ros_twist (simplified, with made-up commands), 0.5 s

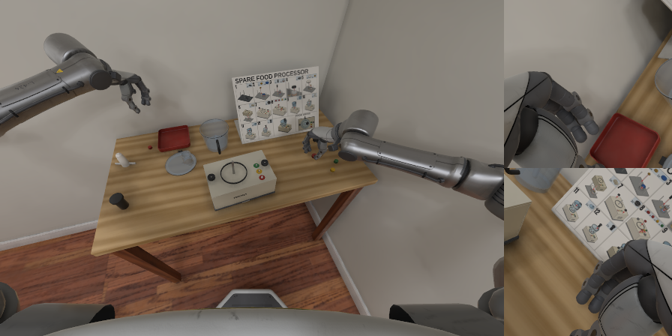R 651 -238 121, 1 0 -100, 85 53 1, 28, tips 15 29 134, 25 73 135, 6 72 136, -10 44 71. L 732 396 283, 0 0 -100, -98 20 0, 33, tips 15 -26 134, 25 -75 135, 7 -75 135, -11 -44 72. Base. Head 0 52. Camera 132 1 686, 62 0 -79, 0 -100 0

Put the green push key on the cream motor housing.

right_twist: {linear: {x: 0.054, y: -0.228, z: -0.056}, angular: {x: 0.01, y: -0.01, z: -0.04}}
right_gripper: {position: 0.027}
right_thumb: {thumb_x: 0.000, thumb_y: 0.000, thumb_z: 0.000}
right_index: {index_x: 0.000, index_y: 0.000, index_z: 0.000}
right_middle: {middle_x: 0.000, middle_y: 0.000, middle_z: 0.000}
right_ring: {ring_x: 0.000, ring_y: 0.000, ring_z: 0.000}
left_twist: {linear: {x: 0.000, y: -0.001, z: 0.000}, angular: {x: 0.00, y: 0.00, z: 0.00}}
left_gripper: {position: 0.033}
left_thumb: {thumb_x: 0.000, thumb_y: 0.000, thumb_z: 0.000}
left_index: {index_x: 0.000, index_y: 0.000, index_z: 0.000}
left_middle: {middle_x: 0.000, middle_y: 0.000, middle_z: 0.000}
left_ring: {ring_x: 0.000, ring_y: 0.000, ring_z: 0.000}
cmd_vel: {linear: {x: 0.000, y: 0.000}, angular: {z: 0.000}}
head: {pan: 0.00, tilt: 0.00}
